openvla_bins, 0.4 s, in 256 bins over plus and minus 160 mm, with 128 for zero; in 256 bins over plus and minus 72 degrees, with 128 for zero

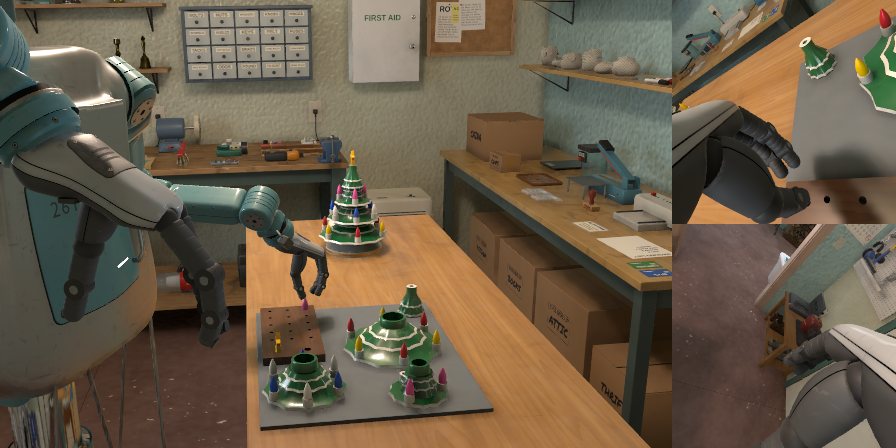R -144 67 526, 2 96 27, 96 6 -27, 96, tips 15 -12 123, 21 106 124, 4 106 125. L -57 140 1492, 2 96 27, -75 19 -63, 20, tips 15 -29 125, 24 -64 125, 7 -65 125. Base. Camera 619, -2 -96 -28

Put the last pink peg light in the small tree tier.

128 128 128 128 128 128 255 128 128 128 128 128 128 128 128 128 121 127 142 128 117 125 54 128 128 128 128 128 128 128 128 128 128 128 128
